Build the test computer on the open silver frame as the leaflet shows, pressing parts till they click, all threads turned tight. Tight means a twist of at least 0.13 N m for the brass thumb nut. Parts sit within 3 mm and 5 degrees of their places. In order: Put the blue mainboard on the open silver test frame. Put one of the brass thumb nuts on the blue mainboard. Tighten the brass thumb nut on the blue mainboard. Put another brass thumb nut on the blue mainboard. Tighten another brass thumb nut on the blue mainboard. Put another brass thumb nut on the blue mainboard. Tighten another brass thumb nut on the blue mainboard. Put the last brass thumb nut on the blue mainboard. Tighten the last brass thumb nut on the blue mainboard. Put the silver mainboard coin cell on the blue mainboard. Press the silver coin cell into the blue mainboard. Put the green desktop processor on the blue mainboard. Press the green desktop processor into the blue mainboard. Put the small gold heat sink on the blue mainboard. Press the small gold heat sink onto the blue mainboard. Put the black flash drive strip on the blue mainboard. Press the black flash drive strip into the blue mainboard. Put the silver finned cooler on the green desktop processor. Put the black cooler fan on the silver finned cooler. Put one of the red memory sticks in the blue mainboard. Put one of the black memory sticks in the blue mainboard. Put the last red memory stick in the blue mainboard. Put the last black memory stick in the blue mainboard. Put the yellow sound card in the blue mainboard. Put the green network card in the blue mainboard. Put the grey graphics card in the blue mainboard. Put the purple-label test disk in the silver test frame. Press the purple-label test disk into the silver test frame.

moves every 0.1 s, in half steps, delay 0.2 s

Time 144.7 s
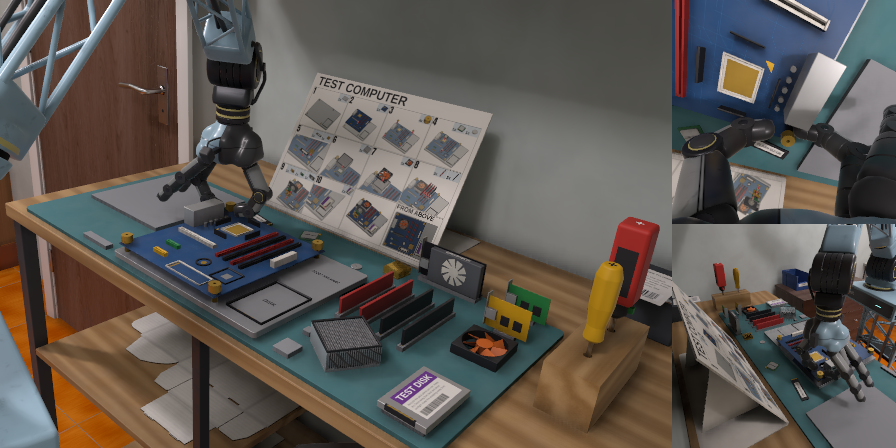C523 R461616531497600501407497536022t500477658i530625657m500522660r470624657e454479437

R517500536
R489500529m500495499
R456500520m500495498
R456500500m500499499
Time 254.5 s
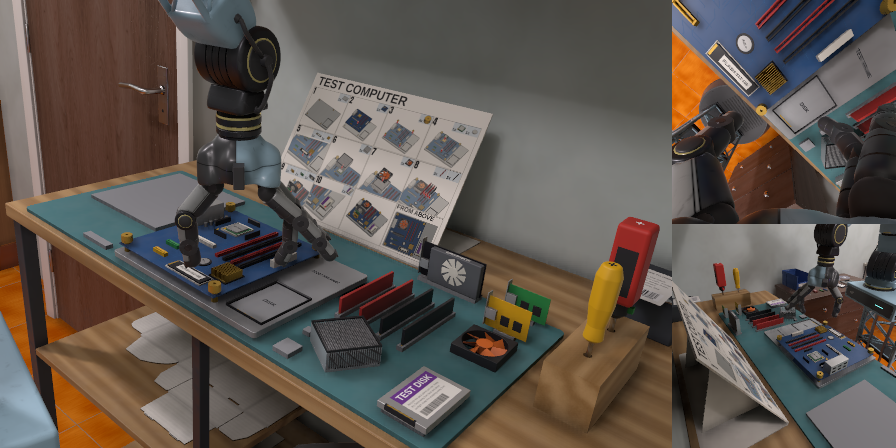C523 R478602457503600501600497507103t500432676i530621660m500558678r470624657e427450391

R568502458499568496500t500499500i500503497m500496500r500499501
R569504459499568496500t500502500i500500499m500491500r500496504
R569504459497568497500t500499500i500504496m500501500r500501500
R568502461496566496500t500504500m500502500r500501499
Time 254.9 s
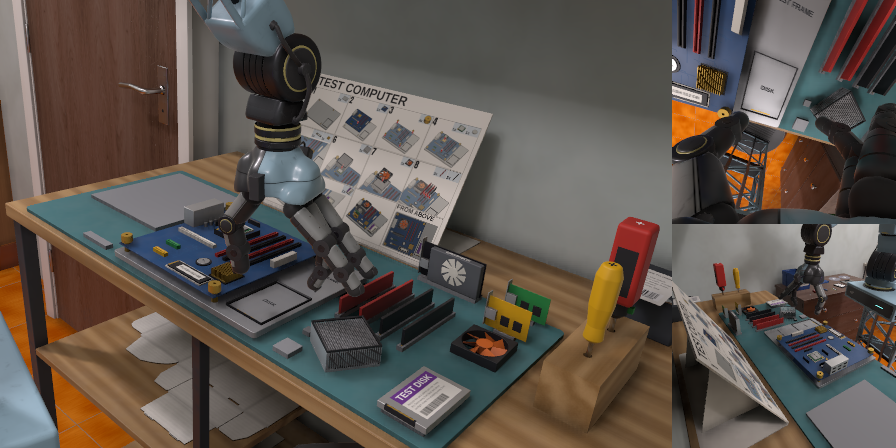C523 R492602448505600498590495456092t500438676i530620661m500554678r470624657e430450393

R566502462496564496500t500505500
R559502463497560497500i500503497
R553502469497552497500i500503497
R542506477497540497500
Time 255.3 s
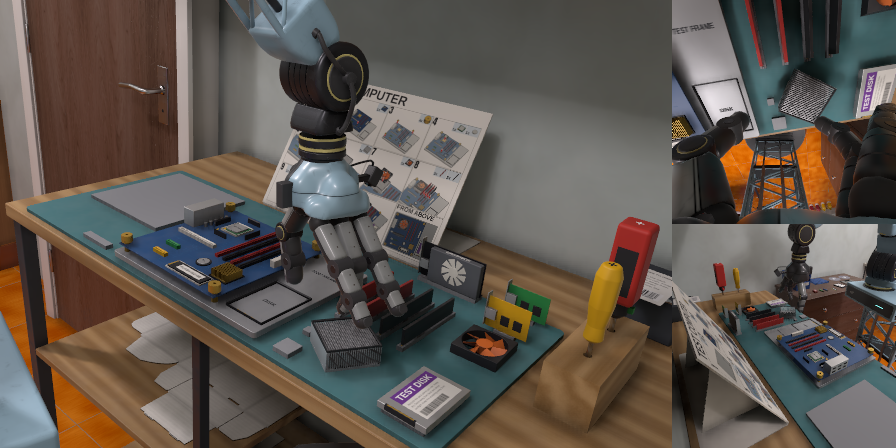C523 R506603439505600493557492418089t500441676i530620661m500554678r470624657e434452397

R529510484497528500500i500503497
R517514489499516499500i500503497
R509516495499508499500
R501510499i500505496
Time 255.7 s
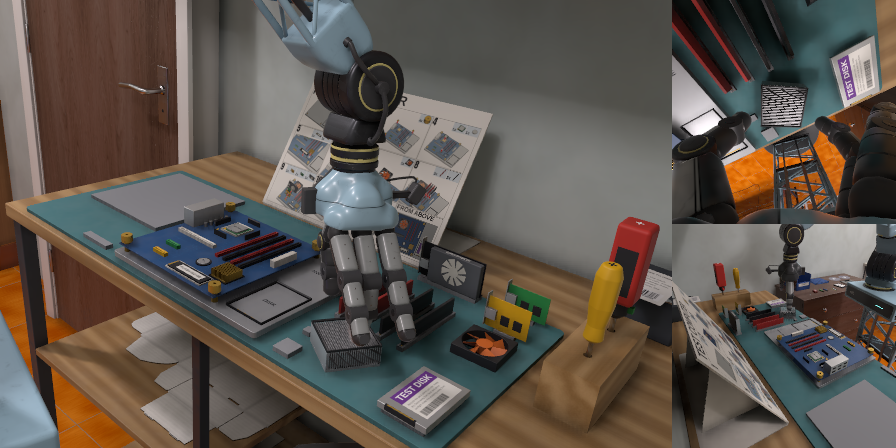C523 R514604434503600490532490406088t500443676i530617664m500554678r470624657e438455402

hold
hold
Ri500505496
R500502500i500505496
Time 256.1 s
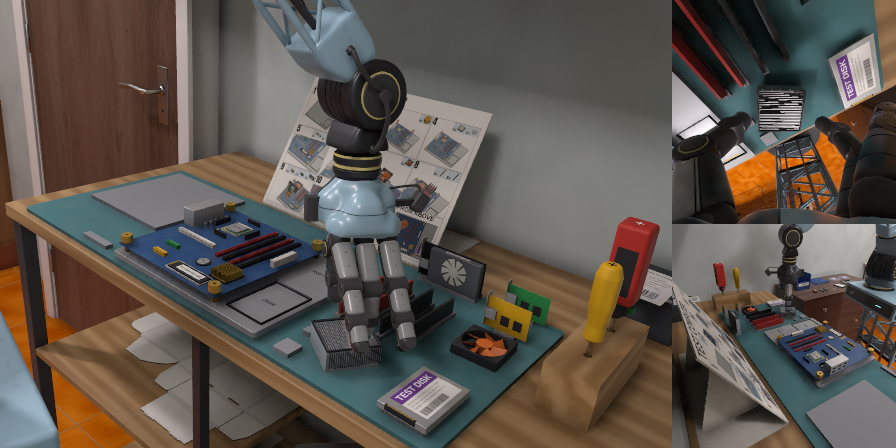C523 R515606434503599490531489405088t500443676i530620662m500554678r470624657e440456404

R499512501
R497524500
R497534500
R499538499i500502498
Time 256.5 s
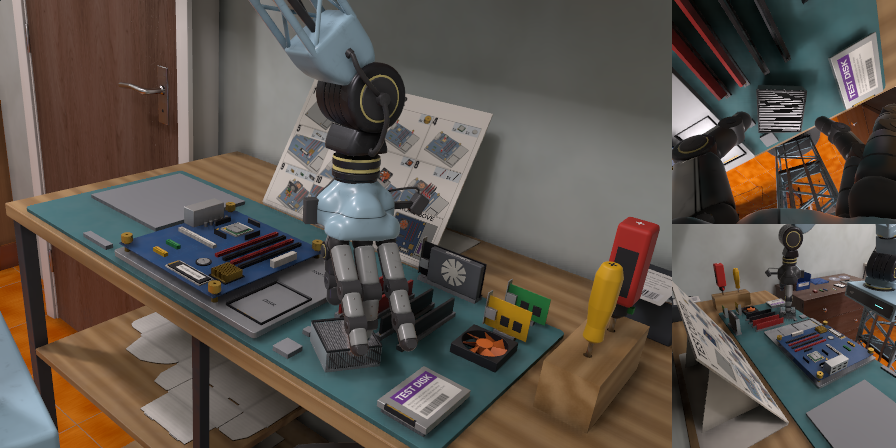C523 R515608434503599490531489405088t500443676i530623658m500554678r470624657e440456404

R499534499
R500524500
R500512500
hold
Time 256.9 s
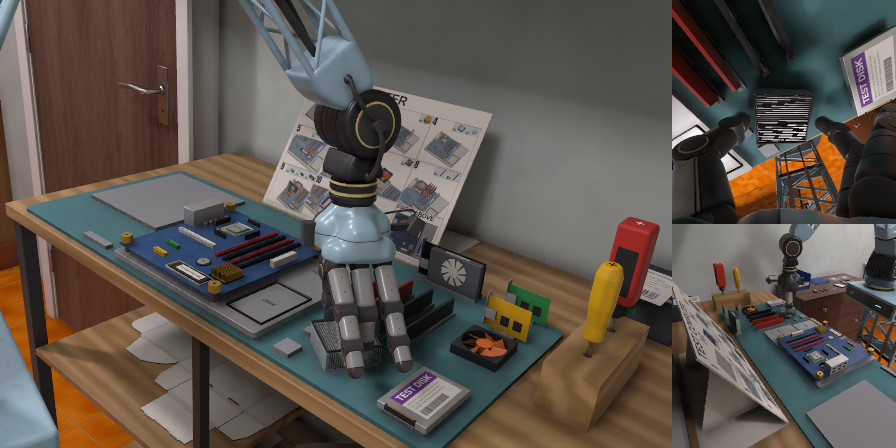C523 R514615434503599490531489405088t500443676i530623659m500554678r470624657e443458409

Ri500503497
hold
Rt500501500i500502498m500498500
Rt500505500m500495500
hold
Rm500495500
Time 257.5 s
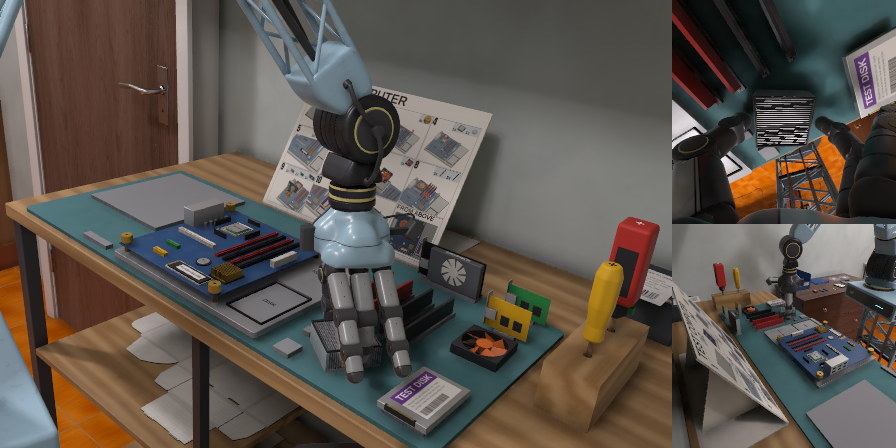C523 R514616434503599490531489405087t500443676i530622659m500553678r470624657e444459410

Rt500504500m500495500
Rt500505500m500495500
Rm500495500
Rt500500499m500499500
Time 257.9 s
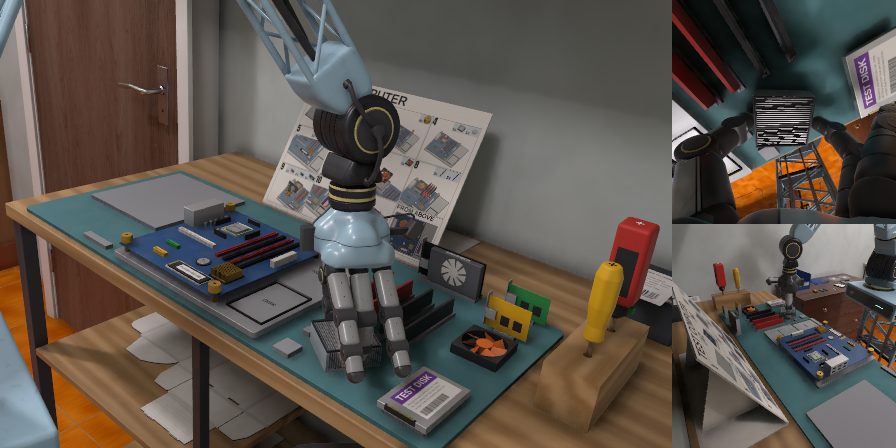C523 R514616434503599490531489405076t500448676i530622660m500547678r470624657e444459410

Rt500511498i500501499m500483497r500497503
Rt500523496i500498502m500466491r500494505
Rt500532493i500494505m500454485r500493506
Ri500492506r500492506
Rt500533493i500492506m500454485r500492506
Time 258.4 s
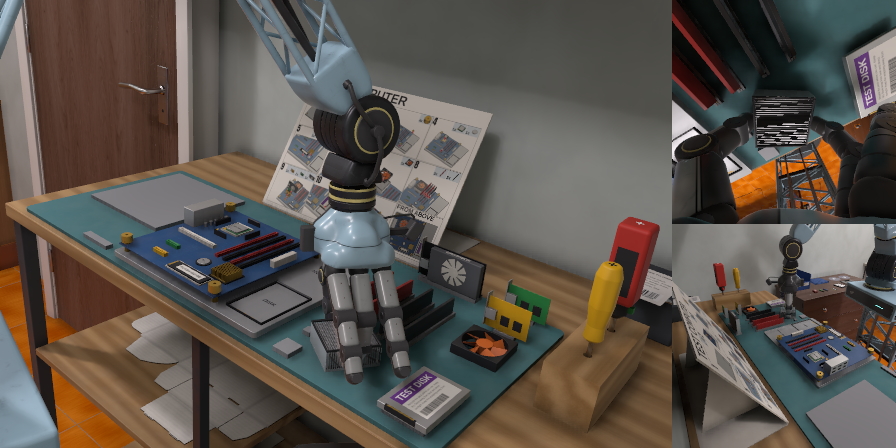C523 R514616434503599490531489405070t500451675i530620661m500544677r470621660e444459410

R500498500i500494504r500492506
Ri500498501r500492505
Rr500492505
R500496500i500502498r500492505
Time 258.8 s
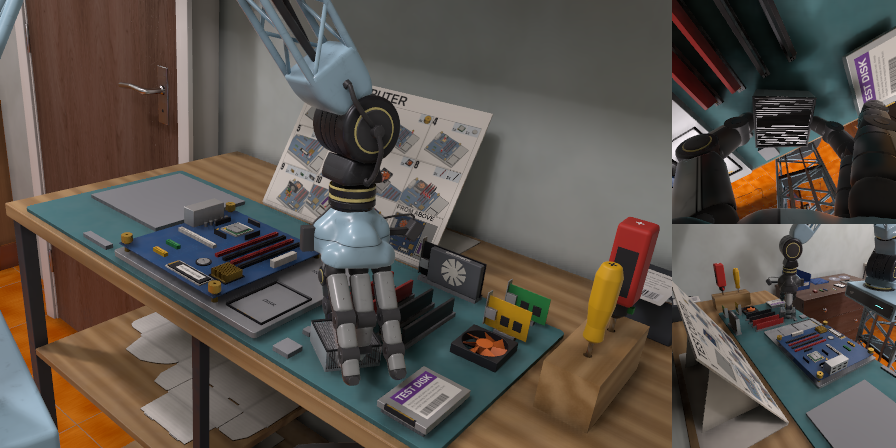C523 R514616434503599490531489405069t500451675i530607671m500544677r470612667e444459410

R500486500r500492505
R500472500r500492504
R500458500r500493503
R499450501
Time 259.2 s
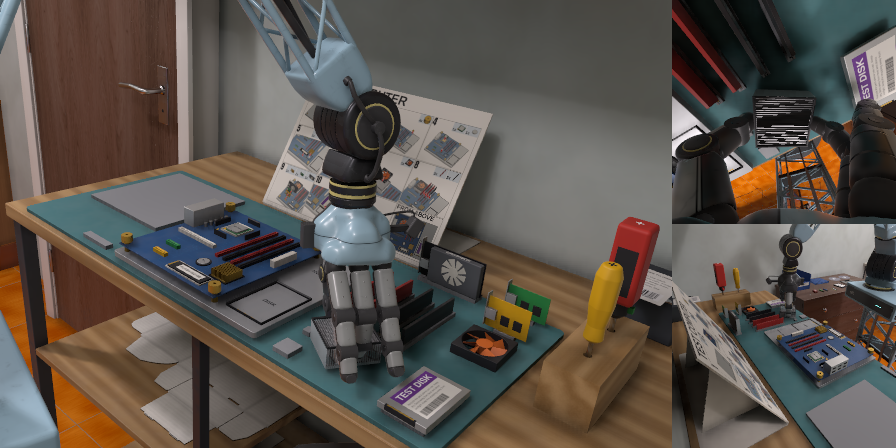C523 R514614434503599490531489405069t500451675i530602674m500544677r470602673e444459409

R494450508500494500500r500496502
R488454517500486500500
R478466535500472500500
R467478553500460500500
